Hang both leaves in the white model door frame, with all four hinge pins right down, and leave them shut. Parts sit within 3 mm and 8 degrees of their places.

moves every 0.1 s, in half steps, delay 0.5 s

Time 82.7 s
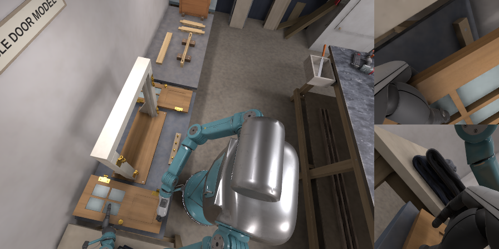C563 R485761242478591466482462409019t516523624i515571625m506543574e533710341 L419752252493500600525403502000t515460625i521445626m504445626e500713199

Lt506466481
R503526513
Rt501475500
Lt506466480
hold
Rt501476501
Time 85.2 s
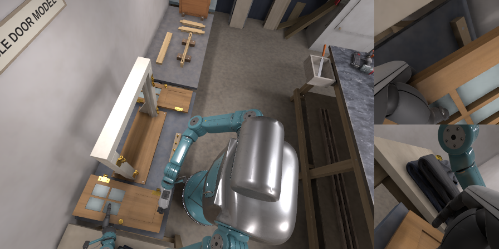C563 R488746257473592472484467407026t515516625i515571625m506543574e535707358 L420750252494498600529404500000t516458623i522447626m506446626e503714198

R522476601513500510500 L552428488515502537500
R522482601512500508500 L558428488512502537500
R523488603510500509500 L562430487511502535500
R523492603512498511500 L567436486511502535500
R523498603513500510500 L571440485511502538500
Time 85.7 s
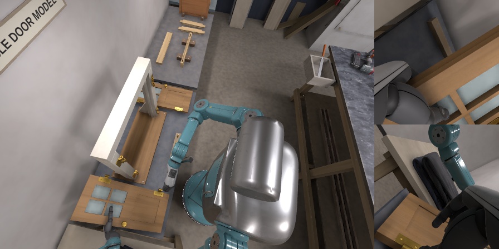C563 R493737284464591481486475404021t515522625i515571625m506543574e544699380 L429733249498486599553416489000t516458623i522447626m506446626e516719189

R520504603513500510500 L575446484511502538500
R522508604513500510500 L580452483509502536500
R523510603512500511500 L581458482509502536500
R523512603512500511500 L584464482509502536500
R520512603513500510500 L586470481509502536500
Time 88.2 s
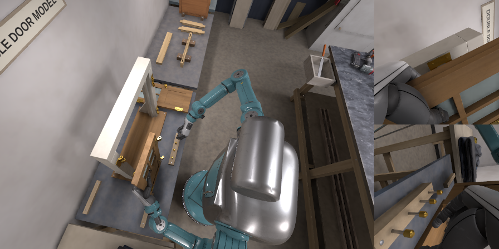C563 R507746356442581506490500401021t515522625i515571625m506543574e590674409 L473687290522463590597501477000t514460624i521449625m506448625e544732206

L503498604501498502500e500498597
L501500598
L499500592502498499500
L498500585502498499500
L497498581
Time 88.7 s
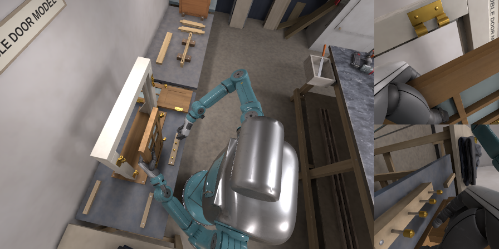C563 R507746356442581506490500401021t515522625i515571625m506543574e590674409 L475688319520463591598501479000t514460624i521449625m506448625e536733222

L493498576
L492498575502498499500
L494500570
L494500565e416460518
L491500549e418458511
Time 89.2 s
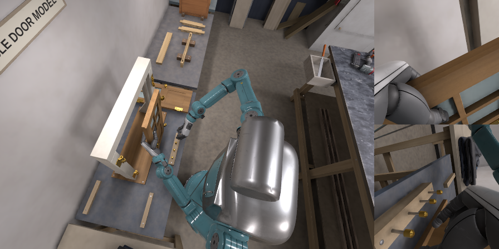C563 R507746356442581506490500401021t515522625i515571625m506543574e590674409 L474689343519463591598502480000t514460624i521449625m506448625e531730240

R500498500 L487502531e442464512
L493500516e474480509
L499496506
hold
hold
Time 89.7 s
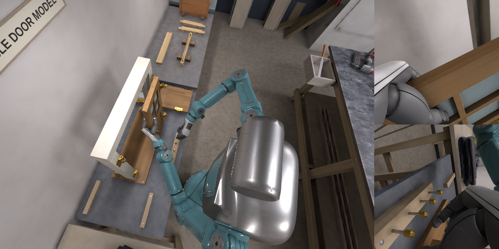C563 R507746356442581506490499401021t515522625i515571625m506543574e590674409 L471690360518463591598501481000t514460624i521449625m506448625e512721247

hold
hold
hold
L503492500
hold
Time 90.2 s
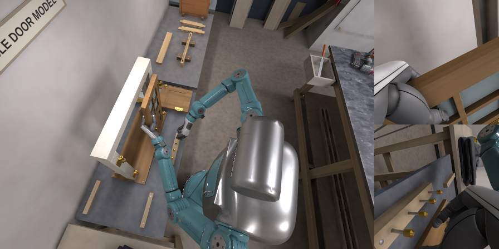C563 R507746356442581506490499401021t515522625i515571625m506543574e591674409 L470691362518463591598501481000t514460624i521449625m506448625e509718248

hold
hold
R502512499t500505500i500495500
R503524500
R503530500t500506500i500495500
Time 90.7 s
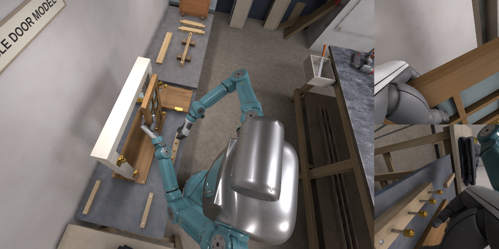C563 R507746356442581506490499401021t515522625i515571625m506543574e591674409 L470690362518463591598501481000t514460624i521449625m506448625e510719248

R503530500501500502500t500506500i500495500
R502526499t500505500i500495500
R502520499t500505500i500495500
R502510499t500506500i501494500
Rt500506500i501494500
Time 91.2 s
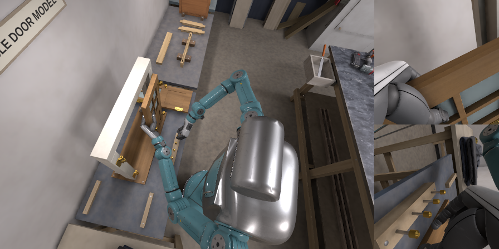C563 R507750357442581506490499401014t515526625i515567625m506543574e590676409 L470690362518463591598501481000t514460624i521449625m506448625e510719248

Rt500506500i501494500
Rt500502499i500497500
Rt500506498i500495498m500500499
Rt501509497i501492497m500500497
R500500500
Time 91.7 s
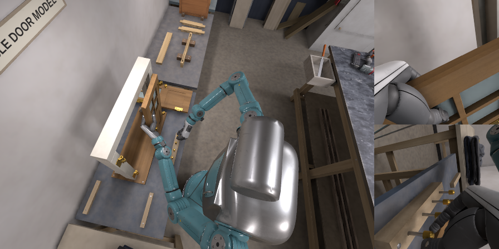C563 R507755356441581506490500401002t515534625i516559626m506543574e589678408 L470690362518463591598501481000t514460624i521449625m506448625e510719248

Rt501510497i501492497m500500497
R500496500m500500497
R500482500m500500497 L497500503503498500500
R500466500 L494506505
R502456499t501509498m500500497 L491510508503496500500e474480503
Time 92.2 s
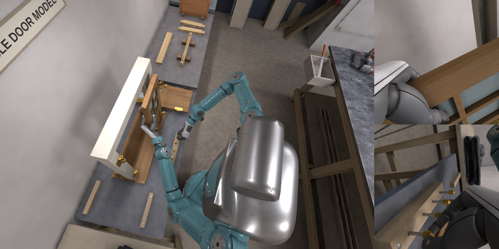C563 R507755356441581506490500401000t515535625i516557626m506543572e589678408 L470690362518463591598501481000t514460624i521449625m506448625e510719248

R501450502 L491508508
R502434506 L490504506503498500500
R502418512m500500497 L488502505e481482505
R495408519 L488498505e478480505
R489402527 L488496502e481484503
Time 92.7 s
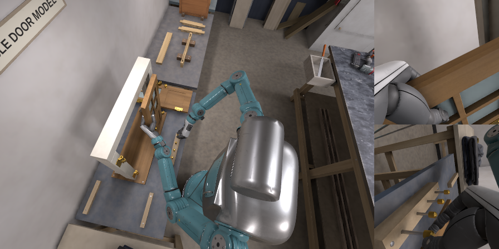C563 R507749357441581506490500401000t515536625i516557625m506544568e590675409 L469692363517463591598502483000t514460624i521449625m506448625e507716248

R483402535498502501500 L493496501
R478406542
R473408546498502501500
R470408546498502501500
R470408546500502503500
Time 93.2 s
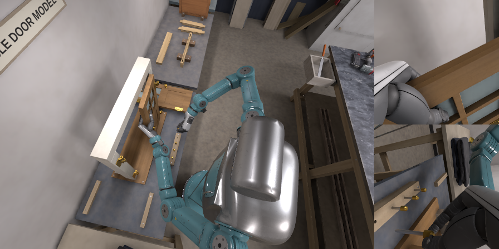C563 R506727361441581506490500401000t515536625i516557625m507544564e597666410 L466694364516462591599502483000t514460624i521449625m506448625e502712249

R470408546500502503500e485480504
R472408547498504501500
R473406546
R473408546500502503500
R472408544500502503500
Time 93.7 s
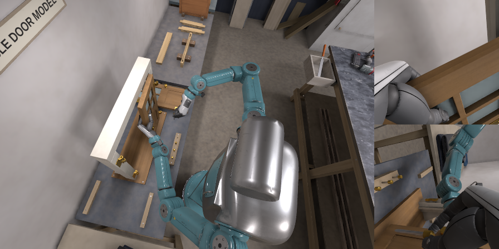C563 R499702373440580506488499401000t515536625i516557625m507544564e597662410 L465694364516463591599502484000t514460624i521449625m506448625e501712249

R472408544500504503500
R470408546
R467410545
R464412541500502500500
R452420533e429462484
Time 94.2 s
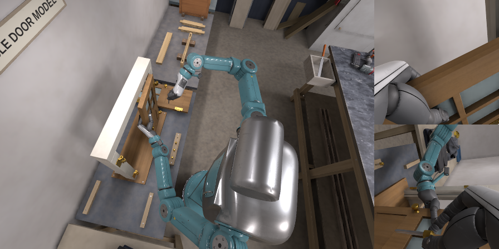C563 R491677385439579506486497401000t515536625i516557625m507544564e589657411 L465694364516463591599502484000t514460624i521449625m506448625e501712249

R441434523501502502500e425456479
R446458514501502502500
R460482508
R478494505
hold
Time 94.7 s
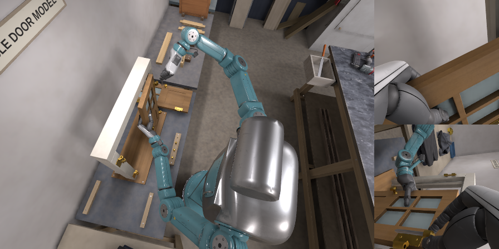C563 R481654396439579507485496401000t515536625i516557625m507544564e571650408 L465694364516463591599502484000t514460624i521449625m506448625e501712249

hold
hold
hold
hold
R503504500503500500500 L497496503
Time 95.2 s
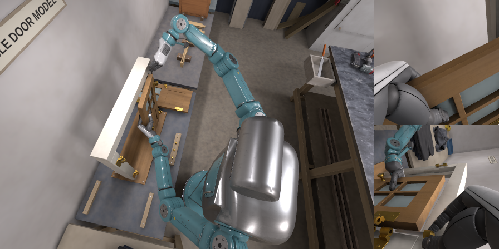C563 R472648399439579507484497401000t515536625i516557625m507544564e561645404 L465694364516463591599502484000t514460624i521449625m506448625e501712249

R503506500 L494498505e488484507
R501506502503500500500 L491496505e482480507
R503506500503500500500 L488494505e482482507
R502506499503500500500 L487496503e485484507
R502506499 L487496503e488482507
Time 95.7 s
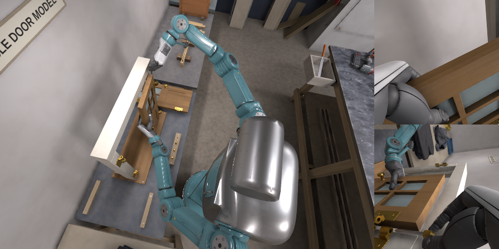C563 R472649399438578508484497401000t515536625i516557625m507544564e561645405 L465694364516463591599502484000t514460624i521449625m506448625e501711250

R502504499 L487496503e488482507
R502504499 L488494502e491484508
Le494490505
L498494501
hold
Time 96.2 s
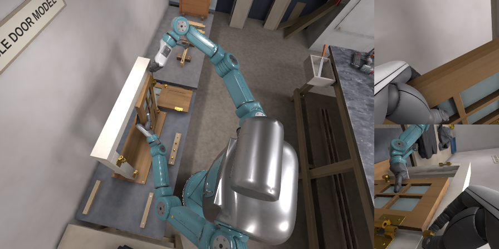C563 R472651399438578510484499401000t515536625i516557625m507544564e562646405 L462694366516463591599502483000t514460624i521449625m506448625e497707251

hold
hold
hold
hold
R503498497
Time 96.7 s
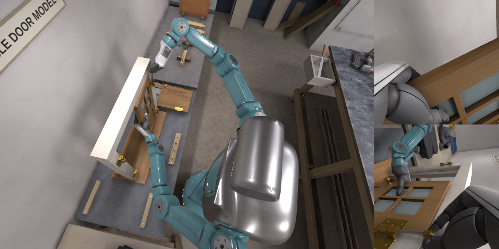C563 R472651399438578510484499401000t515536625i516557625m507544564e563646405 L460694366516463591599502483000t514460624i521449625m506448625e495704252

hold
R502498499
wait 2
R499504498500500497500 L502494499
R496510501498500494500
R493514501496500493500 L500496497
R494516499498500491500
R497518500
R497522500
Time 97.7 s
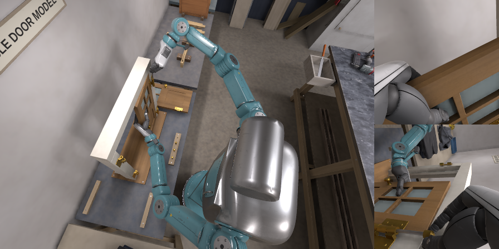C563 R472651399438578510484499401000t515536625i516557625m507544564e562646405 L460694366516463591599502484000t514460624i521449625m506448625e495704252

R498528501
R500532500
R499534498
R499532498
R499526498
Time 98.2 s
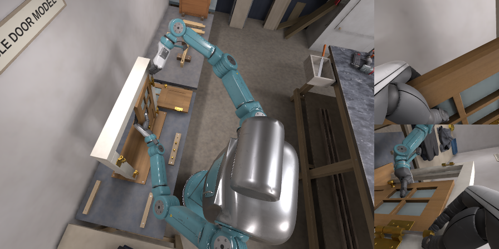C563 R471655399443582508484499401000t516536625i516558625m507544564e560647405 L460694366516463591599502484000t514460624i521449625m506448625e495704251

R499522498
R499514498
Rt499508497m500501500
hold
hold
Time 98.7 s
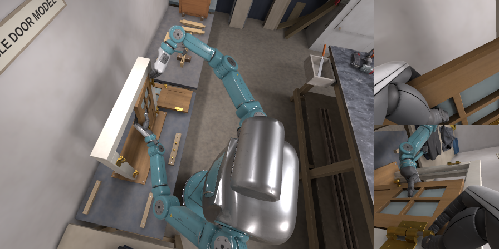C563 R471663399443581509483499401000t516536625i516558625m507544564e562651406 L460694366516463591599502484000t514460624i521449625m506448625e495704252

Rt499506498i501494498
Rt500502500i501498500
Rt500499500i500501500
Rt500499500i500501500
Rt500498500i500502500
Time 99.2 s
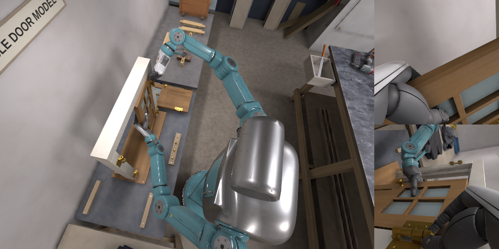C563 R471664399443581509483499401000t516536625i516558625m507545564e563651406 L460694366516463591599502484000t514460624i521449625m506448625e495705251

R500502500t499497500i499502500
Rt499494500i499505500m500499501
Rt498491500i499506500m500501503
Rt498491500m500499506
Rt498493500i500504500m500499504
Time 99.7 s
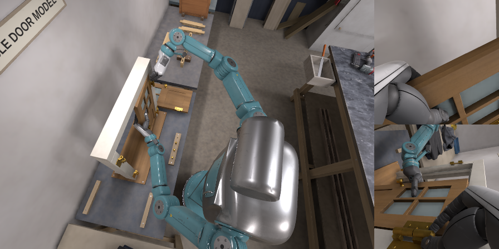C563 R471665399443582509483499401003t517534625i516560626m507545564e563652406 L460694366516463591599502483000t514460624i521449625m506448625e495705251

Ri500503499m500500503
Rt498496500i500501500m500500502
Rt497497500m500500502
R502496499i500499500m499500502
R502492499t497498500m499500502
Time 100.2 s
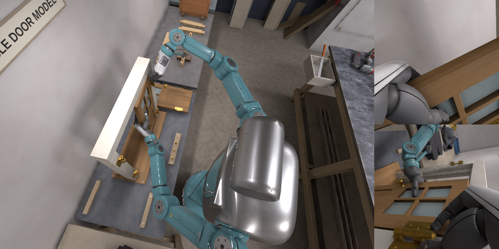C563 R471665399443582508484499401013t516527624i515566626m507544569e563652406 L460694366516463591599502483000t514460624i521449625m506448625e495704251

Rt497499500m500500502
R500496497t497500500m500500502
R500486497t497501500m500500502
R500474500t497502500
R502472506501500502500
R505478512501498502500t498502500
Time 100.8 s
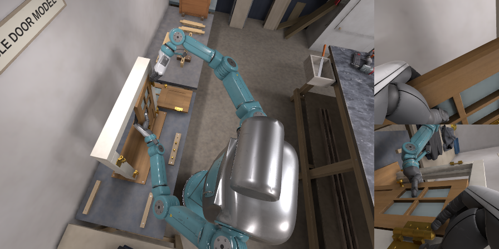C563 R472664399443582509484499401016t516524624i515567625m506544572e563651406 L460694366516463591599502483000t514460624i521449625m506448625e495704251

R505492519501496502500
R507502520501494502500
R504508515
R501512504
R500514500t499499501
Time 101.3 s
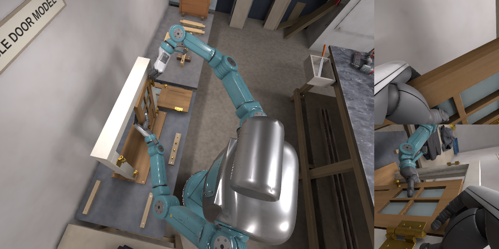C563 R472660400443581509484499401014t515526624i515567625m506543574e561649405 L460694366516463591599502483000t514460624i521449625m506448625e495704251

R502512499t501499500
hold
Ri500499500
R503496500t501500500e503492500
R504486499e504486499
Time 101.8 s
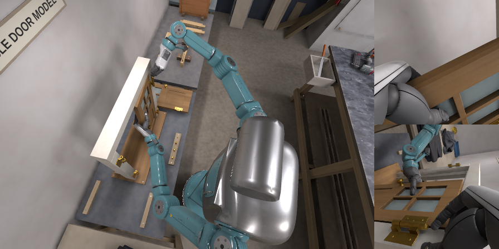C563 R473661403442581507487499401012t514528624i515567625m506543574e561650405 L460694366516463591599502483000t514460624i521449625m506448625e495704251

R506480498i500498500
R506482498i500499500
R504488499
R502496499
hold
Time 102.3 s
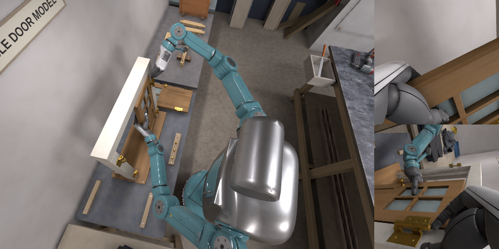C563 R473661403442581507487499401013t515527624i515567625m506543574e562649406 L460694366516463591599502483000t514460624i521449625m506448625e495704252

hold
R502498499500498500500t500497500i500503500
R502498499500496500500t500495500i500505500
R500498500500494500500
R500498500500494500500
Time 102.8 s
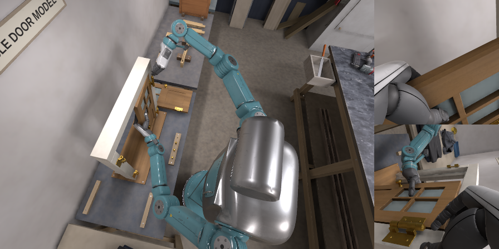C563 R474658403442581508487500401013t515527624i515566625m506543574e562648405 L460694366516463591599502483000t514460624i521449625m506448625e495704252

R500498500500494500500
R504498499500494500500
R517490496
R534484490
R543502477
R546532462
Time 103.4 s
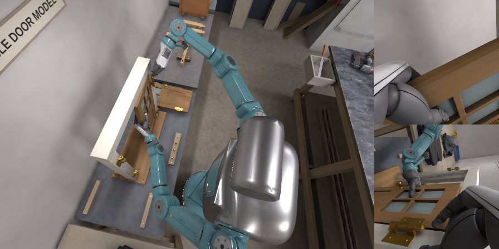C563 R474658403442581505491499400020t515522624i515571626m506544574e560647404 L460694366516463591599502483000t514460624i521449625m506448625e495704252

R543560451
R538574445
R535582442500500500500
R534582441
R534582443e555514504
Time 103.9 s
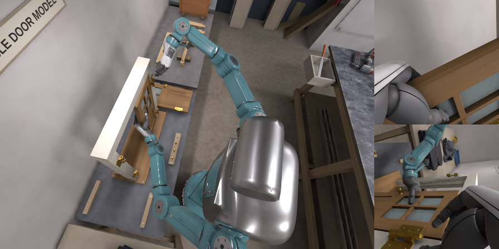C563 R480658400441581504493500400020t515522624i515571626m506544574e569651408 L460694366516463591599502483000t514460624i521449625m506448625e495704251

R534582443498500501500 Le494494502
R534582443
R534582443500500500500
R534582443
R532582442499502498500
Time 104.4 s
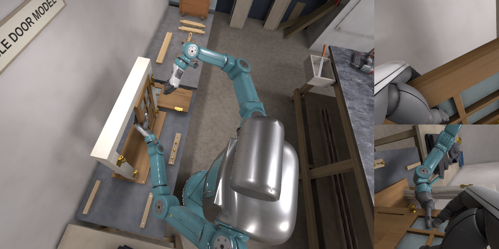C563 R490678386441581505492500400020t515522624i515571626m506544574e586658411 L460694366516463591599502483000t514460624i521449625m506448625e495705251

R532582442
R532582442
R528582443
R522582442500500500500
R513584440
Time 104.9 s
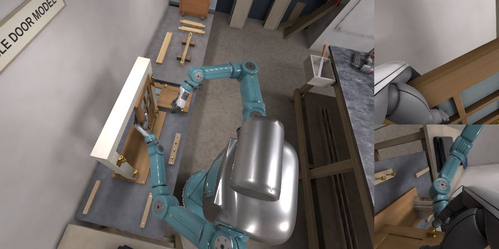C563 R499701371441581505491500400020t515522624i515571626m506544574e595661410 L460694366516463591599502483000t514460624i521449625m506448625e494704251

R503584441
R495584444
R492580452e452544493
R496566470
R498548488
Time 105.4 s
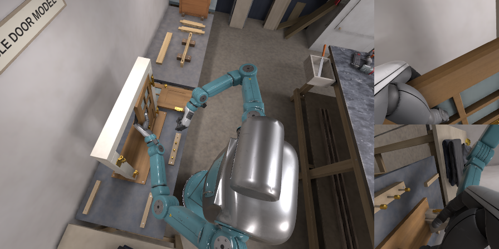C563 R506723356442581505490500400020t515522624i515571626m506544574e594667410 L460694366516463591599502483000t514460624i521449625m506448625e494704251

R502528499
hold
hold
hold
hold
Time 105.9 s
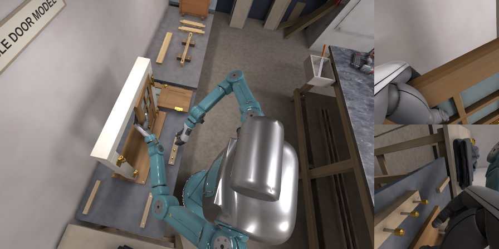C563 R505743344442581505490499400020t515522624i515571626m506544574e584678408 L460694366516463591599502483000t514460624i521449625m506448625e494704251

hold
hold
R498500501
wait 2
R502498499
R502500499t500503500i500497500
R502512499t500505500i500495500
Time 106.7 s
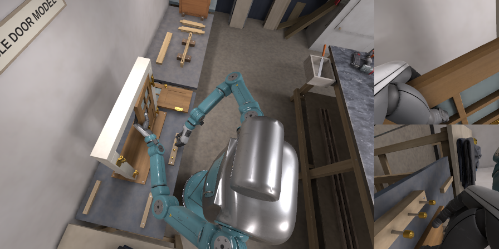C563 R505746344442581505490499400020t515522624i515571626m506544574e584678408 L460694366516463591599502483000t514460624i521449625m506448625e494704251

R500526500t500505500i500495500
R500530500t500504500i500494500
R502528499501502502500t500504500i500494500
R502526499t500504500i500494500
R502522499500500500500t500504500i500494500
R502512499t500504500i501494500
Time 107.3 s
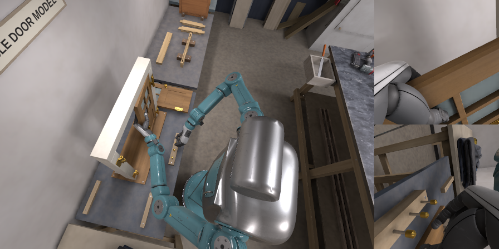C563 R505748344442581505490499400014t515526624i515567626m506544574e583679408 L460694366516463591599502483000t514460624i521449625m506448625e494704251

Rt500504500i501494500
R502500499t500504500i501493500
Rt500503499i500495498m500500499
Rt501507498i501492497m500500497
hold
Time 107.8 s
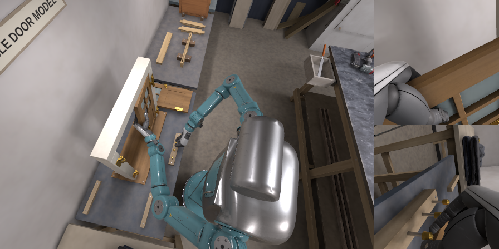C563 R505755344441581506490500401004t515532624i516558626m506544574e583682407 L460694366516463591599502483000t514460624i521449625m506448625e494704251

Rt501509497i501492497m500500497
Rt501509498m500500497
R500496500t501508498m500500497
R500482500
R500466500m500500497
